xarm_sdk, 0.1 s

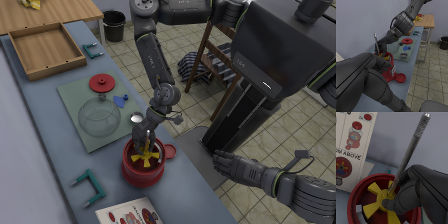R 529 -29 924, 9 41 -91, 99 -17 2, 8, tips 13 24 104, 14 52 105, 6 38 52, -9 36 47, -18 35 43. L 365 163 1041, -43 -38 -82, -65 76 0, 81, tips 13 10 103, 18 -89 104, 3 -90 105, -11 -90 102, -24 -88 86. Base. Camera 704 176 1528, -45 -39 -80, -80 59 16
right.set_servo_cartesian([528.8, -29.1, 924.2, 178.8, -24.6, 80.9])
right.set_gripper_position(84)
right.move_thumb(13.1, 24.3, 104.1)
right.move_index(13.9, 51.9, 104.9)
right.move_middle(5.5, 37.9, 52.4)
right.move_ring(-8.7, 36.0, 47.1)
right.move_little(-18.3, 35.0, 42.9)
left.set_servo_cartesian([364.6, 163.1, 1040.7, -179.7, -35.0, -139.4])
left.set_gripper_position(850)
left.move_thumb(12.6, 10.3, 103.3)
left.move_index(17.7, -89.0, 104.2)
left.move_middle(3.3, -89.5, 105.2)
left.move_ring(-10.5, -90.1, 102.1)
left.move_little(-23.6, -87.9, 85.7)
base.move(0.0, 0.0, 0.0)

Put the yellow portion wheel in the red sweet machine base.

right.set_servo_cartesian([528.5, -28.5, 899.6, 178.7, -24.6, 80.9])
right.set_gripper_position(0)
right.move_thumb(14.4, 38.6, 99.6)
right.move_index(15.4, 37.8, 99.8)
right.move_middle(5.5, 37.9, 52.3)
right.move_ring(-9.0, 35.5, 46.9)
right.move_little(-18.0, 35.0, 42.8)
left.set_servo_cartesian([364.2, 163.5, 1040.7, -179.7, -34.9, -139.4])
